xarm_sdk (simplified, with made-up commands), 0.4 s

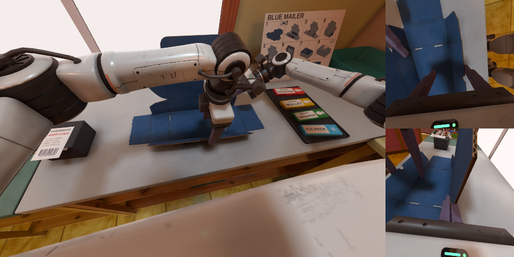R 535 -227 42, 8 82 -57, 100 -9 0, 2. L 388 -137 61, 13 -1 -99, -99 9 -13, 90. Base. Head -14 54. Camera 141 -17 428, 57 -14 -81, -23 -97 0
right.set_servo_cartesian([535.2, -227.2, 41.9, 179.6, -55.1, 85.1])
right.set_gripper_position(14)
left.set_servo_cartesian([388.1, -136.9, 61.4, -172.4, 0.2, -95.4])
left.set_gripper_position(600)
base.move(0.0, 0.0, 0.0)
head.move(-13.6, 53.9)

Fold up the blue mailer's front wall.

right.set_servo_cartesian([532.7, -227.4, 39.9, 180.0, -55.2, 85.4])
right.set_gripper_position(0)
left.set_servo_cartesian([450.5, -142.5, 68.6, -171.9, 0.1, -95.1])
left.set_gripper_position(597)
head.move(-13.7, 53.9)
